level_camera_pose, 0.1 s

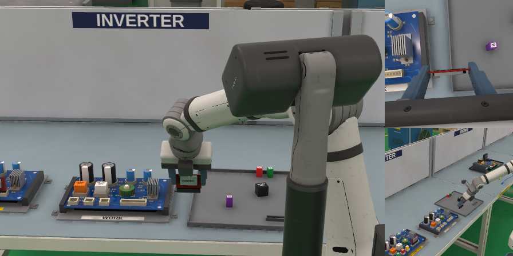R -11 675 1319, 4 87 49, 100 0 -7, 59. Camera 1578, 0 38 92, 100 0 0
R497669580504587549600500493059

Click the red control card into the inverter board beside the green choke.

R484668581503587549600500494049
